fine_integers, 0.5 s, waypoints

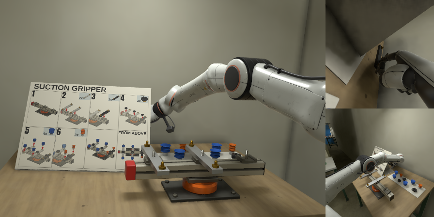R 969 -120 22, 52 -17 -84, 51 84 15, 0, tips 46 111 134, 41 157 172, 8 57 91, -14 54 83, -31 53 77. Base. Camera -34 497 363, 78 -60 -16, -60 -80 6
96918,-12043,2209,7450,24520,-187,0,4600,11081,13422,4129,15714,17212,812,5712,9082,-1400,5372,8339,-3127,5288,7702,0,0,0

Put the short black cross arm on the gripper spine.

93280,-17894,2282,7764,24812,-280,0,4628,11118,13480,4029,15514,17212,809,5714,9073,-1407,5389,8341,-3107,5289,7689,10,13,0
